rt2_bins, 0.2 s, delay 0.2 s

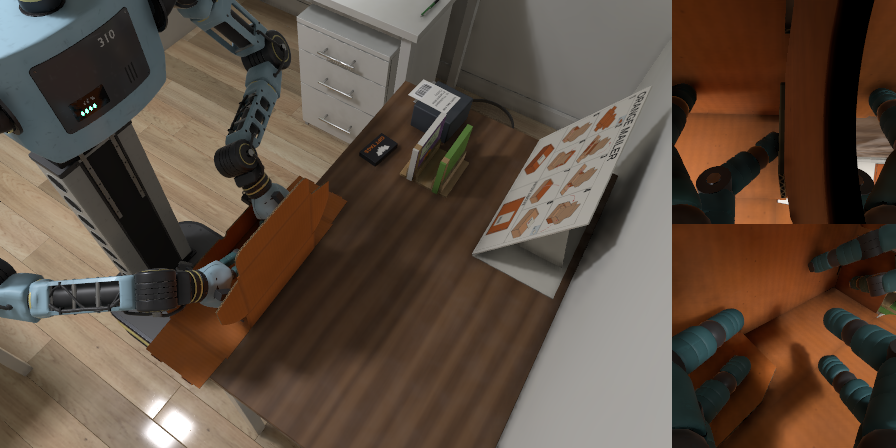R 439 -52 860, 28 69 -67, -14 72 68, 50, tips 19 -33 131, 19 33 131, -19 33 131, -19 -33 132. L 433 104 826, 63 1 -78, -3 100 -1, 110, tips 17 62 131, 19 -64 130, -19 -6 130, -19 8 130. Base. Camera 819 -337 1776, -29 46 -84, 83 56 1

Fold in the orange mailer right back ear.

0 121 108 128 132 127 146 142 128 128 128 128 128 128 128 128 128 128 128 128 128 128 128 128 128 128 9 128 128 128 128 128 128 128 128 128 128 128 128 128 128 128
